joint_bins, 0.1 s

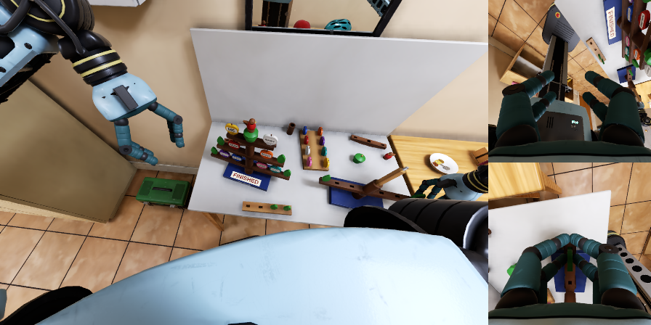R joints 111 134 -115 90 -104 80 -12, 133 -665 117, 1 0 -100, -88 47 -1, 0, tips 19 -6 130, 19 7 130, -19 10 132, -19 -10 132. L joints 91 41 -69 108 -56 105 15, 343 96 390, -37 -20 -91, 48 -88 0, 43, tips 19 29 131, 19 -30 131, -19 -30 131, -19 29 131. Torso joints 779. Base. Head -14 60. Camera 116 -18 662, 48 -12 -87, -24 -97 0

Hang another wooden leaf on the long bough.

128 128 127 128 128 127 128 0 128 128 128 128 128 128 128 128 128 128 128 128 128 128 128 128 128 128 128 98 128 128 128 128 128 128 128 128 128 128 128 128 128 128 128 128 128 128
